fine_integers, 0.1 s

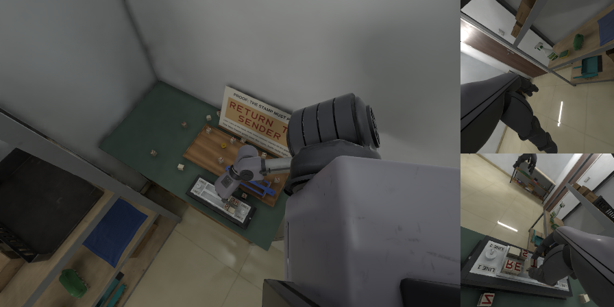R 199 -251 890, 1 3 -100, 65 76 3, 5, tips 15 33 125, 22 61 125, 5 45 63, -12 43 56, -28 40 51. L 276 280 932, -1 34 -94, -92 -37 -12, 96, tips 15 12 123, 26 -105 124, 5 -106 125, -16 -106 122, -40 -102 103. Base. Head -83 66. Camera 167 -59 1751, 5 -40 -91, -99 -12 0
19950,-25096,88966,10817,29464,507,470,1484,3302,12452,2166,6072,12527,500,4473,6267,-1182,4332,5560,-2764,3969,5126,27637,28033,93215,-23719,15711,2834,9600,1506,1199,12309,2592,-10544,12443,500,-10620,12530,-1610,-10618,12174,-3972,-10202,10319,0,0,0,-14520,11510

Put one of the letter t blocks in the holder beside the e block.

20037,-25215,87965,10974,29490,138,0,1789,4832,11984,2082,4665,12031,500,4475,6258,-1174,4341,5562,-2732,3938,5171,27650,28067,93228,-23717,15709,2835,9600,1500,1195,12309,2592,-10541,12444,500,-10617,12531,-1612,-10637,12167,-3972,-10202,10319,-7,-13,-1,-14518,11510
